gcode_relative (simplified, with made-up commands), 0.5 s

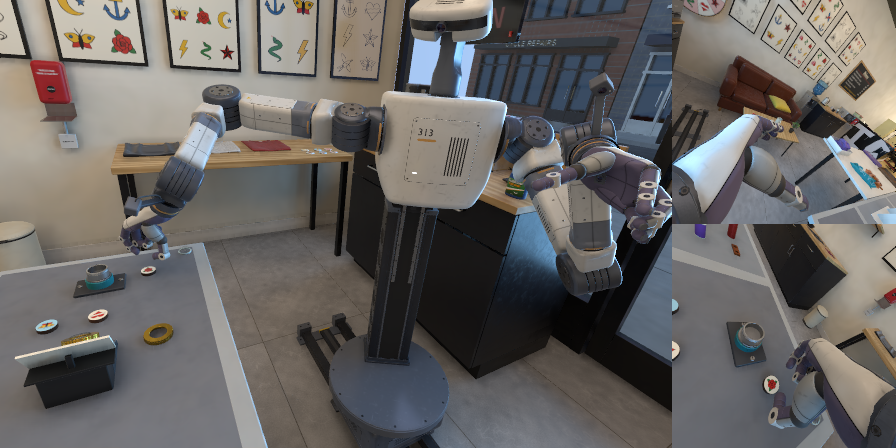R 321 -656 38, 0 0 -100, -28 -96 0, 25, tips 16 19 106, 16 74 108, 6 43 74, -10 40 66, -21 39 60. L 560 68 328, 52 -80 -28, -84 -53 -4, 96, tips 15 12 123, 21 -106 124, 4 -106 125, -13 -107 122, -28 -104 102. Base. Camera 969 -234 449, -91 -1 -41, -4 100 7

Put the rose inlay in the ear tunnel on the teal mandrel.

T1 G91 G1 X0.6 Y-1.2 Z-28.7 A0.0 B0.0 C0.0 S24.6
